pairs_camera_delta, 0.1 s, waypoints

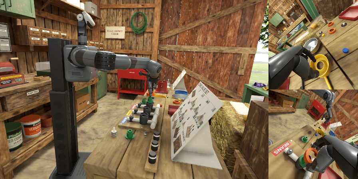R 118 24 1113, -3 97 25, 12 -24 96, 51, tips 17 12 124, 27 80 125, 6 80 124, -14 42 57. L 167 -79 1558, -6 96 26, -98 -10 15, 16, tips 17 -24 123, 26 -69 124, 6 -44 75, -13 -40 66. Base. Camera 431, 4 -97 -25

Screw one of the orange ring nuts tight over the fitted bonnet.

R: position x=-1 y=+5 z=-1 rotation rx=-0.2 ry=-0.2 rz=+0.4 grip=-14 thumb thumb_x=+1 thumb_y=+17 thumb_z=-2 index index_x=-1 index_y=-9 index_z=-1 middle middle_x=+0 middle_y=-9 middle_z=-2 ring ring_x=+0 ring_y=-1 ring_z=+0 | L: position x=+0 y=+1 z=+0 rotation rx=-0.3 ry=+0.4 rz=-0.1 grip=+1 thumb thumb_x=-1 thumb_y=+0 thumb_z=+0 index index_x=+1 index_y=+0 index_z=+0 middle middle_x=+0 middle_y=+0 middle_z=-1 ring ring_x=+0 ring_y=+0 ring_z=+0 | base forward=+0 left=+0 turn_left=+0.0
